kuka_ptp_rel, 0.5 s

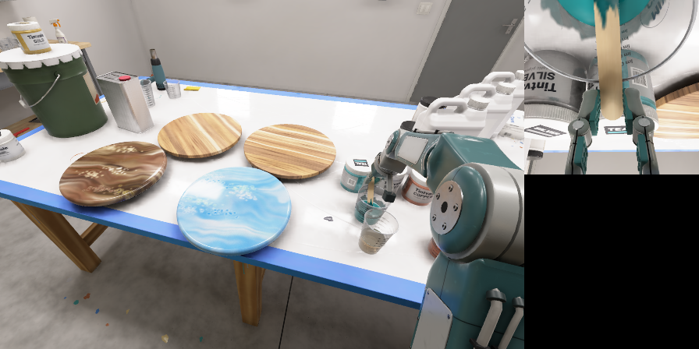R joints 2 29 88 9 40 -18, 646 -1 114, 40 8 -91, -19 98 1, 17. Base. Camera 23 178 612, 73 21 -65, 28 -96 0

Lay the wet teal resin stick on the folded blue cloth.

PTP_REL {A1 0.07, A2 -2.17, A3 -3.96, A4 -0.89, A5 6.06, A6 1.17}
GRIP(9.1)
